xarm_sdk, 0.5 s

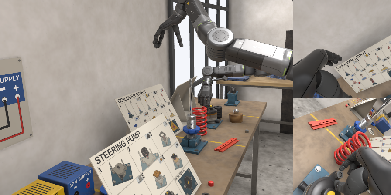R 528 -281 111, 0 0 -100, -13 99 0, 13, tips 15 27 124, 16 66 126, 6 43 74, -10 40 66, -21 39 60. L 614 47 502, 0 0 -100, -100 0 0, 96, tips 15 12 123, 21 -106 124, 4 -106 125, -13 -107 122, -28 -104 102. Base. Camera 78 1254 567, 47 -85 -23, -88 -48 -5
right.set_servo_cartesian([527.7, -280.8, 110.6, 179.9, 0.2, -172.6])
right.set_gripper_position(111)
right.move_thumb(14.5, 27.0, 124.0)
right.move_index(15.6, 65.8, 125.6)
right.move_middle(6.1, 43.3, 73.9)
right.move_ring(-9.8, 40.3, 66.1)
right.move_little(-21.4, 39.2, 59.7)
left.set_servo_cartesian([614.1, 47.1, 501.6, 179.9, 0.1, -89.9])
left.set_gripper_position(850)
left.move_thumb(15.1, 12.0, 123.1)
left.move_index(21.1, -105.7, 124.2)
left.move_middle(4.0, -106.2, 125.3)
left.move_ring(-12.5, -106.9, 121.5)
left.move_little(-28.1, -104.4, 102.2)
base.move(0.0, 0.0, 0.0)

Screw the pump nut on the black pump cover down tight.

right.set_servo_cartesian([526.9, -281.6, 110.8, 179.8, 0.2, -168.1])
right.set_gripper_position(36)
right.move_thumb(15.1, 33.0, 124.5)
right.move_index(15.7, 58.1, 125.7)
right.move_middle(6.0, 43.2, 73.9)
right.move_ring(-9.9, 40.3, 65.3)
right.move_little(-20.7, 39.3, 59.2)
left.set_servo_cartesian([614.5, 46.9, 501.5, 179.9, 0.1, -89.9])
